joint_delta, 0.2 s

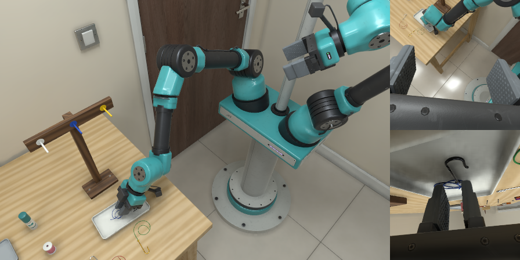R joints -11 60 90 -100 29 106, 824 -68 32, 60 -11 -79, 18 98 0, 20. L joints -36 -19 111 1 46 148, 373 165 565, 53 -63 -56, -82 -55 -15, 94. Camera 953 439 988, -45 -48 -75, -73 68 1

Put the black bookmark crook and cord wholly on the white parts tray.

R493485509519503486540
